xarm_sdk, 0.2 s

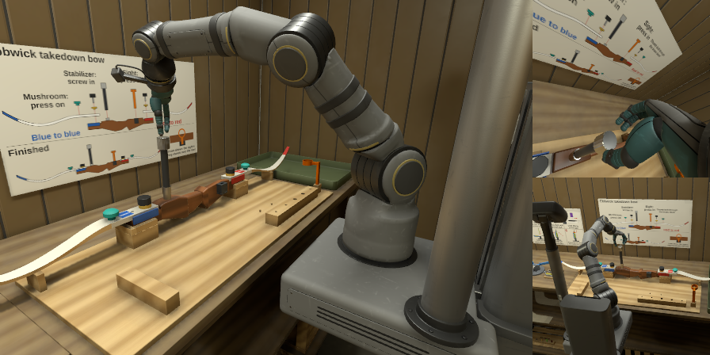R 584 70 274, 1 0 -100, 66 -75 0, 39, tips 12 13 105, 20 65 105, 5 65 105. Base. Camera -30 577 388, 50 -82 -29, -85 -53 3
arm.set_servo_cartesian([583.8, 70.1, 273.8, 179.8, -0.3, 41.6])
arm.set_gripper_position(414)
arm.move_thumb(12.1, 13.3, 104.6)
arm.move_index(19.8, 65.5, 105.1)
arm.move_middle(5.2, 64.9, 105.0)
base.move(0.0, 0.0, 0.0)

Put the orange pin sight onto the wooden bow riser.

arm.set_servo_cartesian([580.2, 60.4, 262.4, 179.8, -0.3, 42.6])
arm.set_gripper_position(581)
arm.move_thumb(13.1, 3.3, 104.6)
arm.move_index(19.8, 75.5, 105.1)
arm.move_middle(5.2, 74.9, 105.0)
